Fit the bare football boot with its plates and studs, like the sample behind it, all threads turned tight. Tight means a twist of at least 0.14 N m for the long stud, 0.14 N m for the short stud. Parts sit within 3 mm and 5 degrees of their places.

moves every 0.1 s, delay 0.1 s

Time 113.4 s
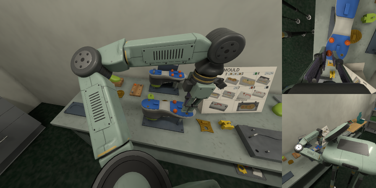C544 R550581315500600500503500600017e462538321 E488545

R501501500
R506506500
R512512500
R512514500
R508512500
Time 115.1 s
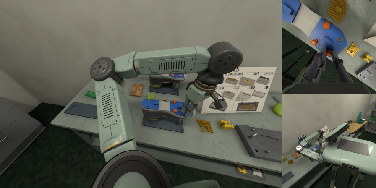C544 R555589315500600500593500538017e469550329 E488545

R500500500500535500500
R500498500500514500500
R501497500
hold
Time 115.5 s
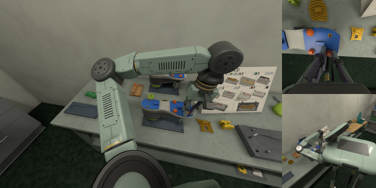C544 R555588314500600500599500487017e469551329 E488545

hold
R500500500
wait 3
R500499500500477500510
R501498500500454500505
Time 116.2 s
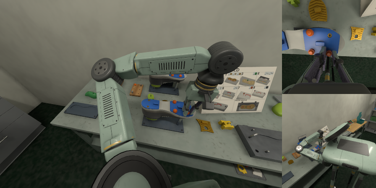C544 R555589315500600500599500486017e469551330 E488545

R500499500500444500500
R500501500500444500500e494480489
R500502500500443500500e497492495
R500502500500444500500e499500499
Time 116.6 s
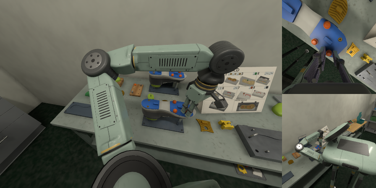C544 R555588315500600500582500557022e466541325 E488545

R500502500500443500500e499505502
R499502500500450500478e498500500
R500501500500489500500
R500500500500531500500
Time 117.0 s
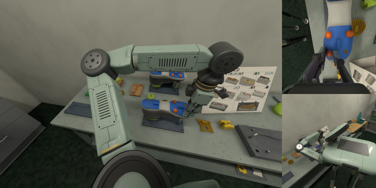C544 R555589315500600500514500599019e466542325 E488545

R500500499500553500500
R500500499500558500500e506521510
R500500499500558500500e503509504
R500500499500559500500e500502501
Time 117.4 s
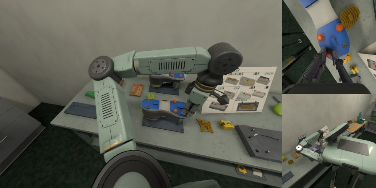C544 R555589315500600500577500564017e468549329 E488545

R500500499499557500500e500499500
R500500500499551500510e500500500
R500500500500512500506
R500500500500469500500
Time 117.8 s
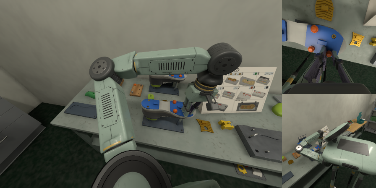C544 R555590315500600500600500500018e468549329 E488545

R500499499500448500500
R500499500500443500500e496482490
R500500500500443500500e499497498
R500501501500442500500e499498499
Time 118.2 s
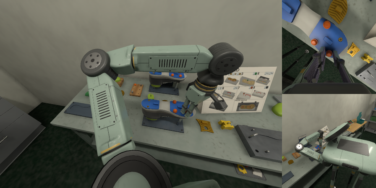C544 R555589315500600500583500556023e466541325 E488545

R500500500500443500500e499498499
R500500500500451500477e500502501
R500500500500488500500
R500500500500531500500e506525513
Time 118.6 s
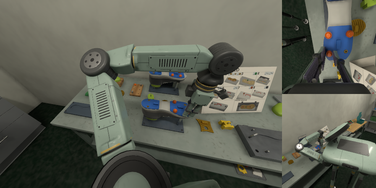C544 R555589315500600500517500599022e466541325 E488545

R500500499500553500500e507528514
R500500499500558500500e504516508
R500500499500559500500e501504502
R500500500499557500500e501504502
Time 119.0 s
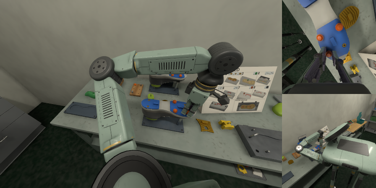C544 R555589315500600501577500564017e468549329 E488545

R500500500499558500500e500501500
R500500500500550500510e499496498
R500500500500512500505
R500500500500468500500e493476488
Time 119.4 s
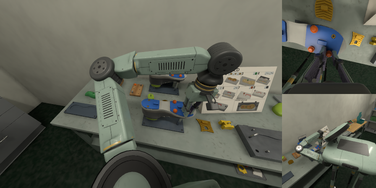C544 R555589315500600500600500496018e468548328 E488545

R500499500500446500500e493473486
R500499500500442500500e496485492
R500500500500443500500e499500500
R500501500500442500500e499499499
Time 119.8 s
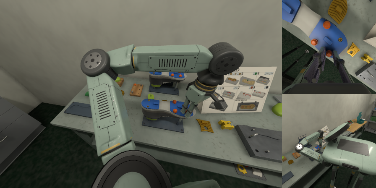C544 R555589315500600500583500556022e466541325 E488545

R500500500500443500500e499497498
R500499500500450500478e500505503
R500500500500490500500e504520511
R500501500500532500500
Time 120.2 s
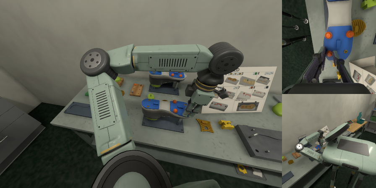C544 R555589315500600500516500599022e466542325 E488545

R500501499500553500500e506520510
R500501499500558500500e504513506
R500501499500558500500e501502501
R500501500499558500500e499496498
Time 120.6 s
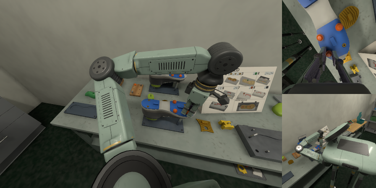C544 R555589315500600501577500564017e468550329 E488545

R500501500499558500500e500501500
R500500500500550500510e499498499
R500500500500512500506e496484492
R500500500500469500500
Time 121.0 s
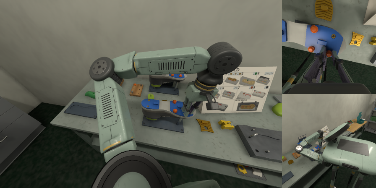C544 R555589315500600500600500499017e468549329 E488545

R500500500500447500500e495479489
R500500500500442500500e498490495
R500500500500443500500e500498499
R500500500500443500500e500500500
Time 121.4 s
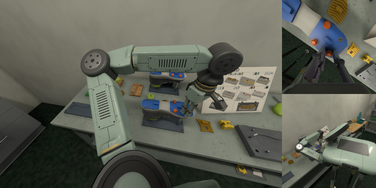C544 R555589315500600500582500557023e466541325 E488545

R500500500500443500500e499500500
R500500500500451500477e500504502
R500500500500489500500
R500500500500531500500
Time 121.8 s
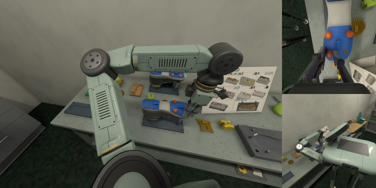C544 R555589315500600500514500599021e467543326 E488545

R500500500500553500500
R500500499500558500500e505516508
R500500499500557500500e501504502
R500500499499558500500e500500500
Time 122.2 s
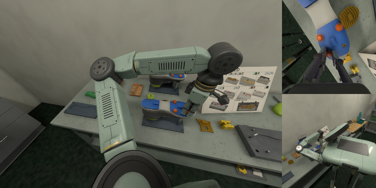C544 R555589315500600501577500564017e468550329 E488545

R500500499499558500500e500498499
R500500499500554500500e500500500
R500500499500534500500
Re501500500
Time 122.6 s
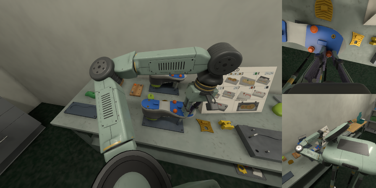C544 R555589315500600500600500491017e468550329 E488545

hold
hold
R500500500499477500510
R500500500500453500506
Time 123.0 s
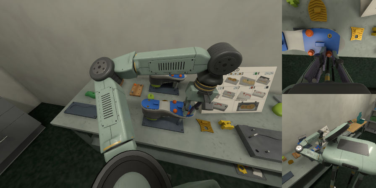C544 R555589315500600500599500489017e468548328 E488545

R500500499500443500500
R500499500500443500500e497485492
R500499500500444500500e500497499
R500500501500444500500e500500500
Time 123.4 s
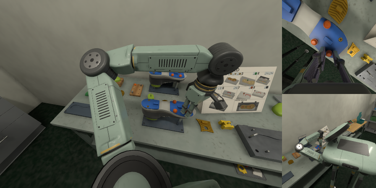C544 R555589315500600500576500565023e466541325 E488545

R500501500500443500500e500500500
R500500500500450500477e501508504
R500500500500489500500e504520511
R500500500500531500500
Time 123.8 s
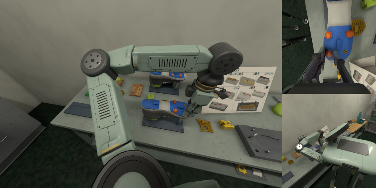C544 R555589315500600500514500599021e467544327 E488545

R500500499500553500500e506520510
R500500499500558500500e503509504
R500500500499558500500e500500500
R500500500499558500500e500500500
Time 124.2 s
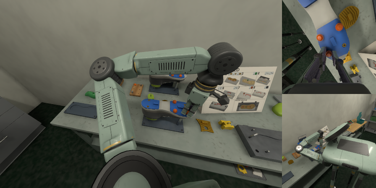C544 R555589315500600501570500571017e468550329 E488545

R500500500500557500500e502504502
R500500500500550500510e500498499
R500500500500511500506e495482491
R500500500500468500500
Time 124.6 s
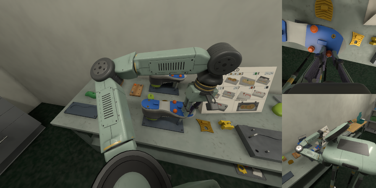C544 R555589315500600500600500496021e468547328 E488545

R500499500500447500500e495479489
R500500500500443500500e497487493
R500500500500442500500e499496498
R500500500500443500500e500502501
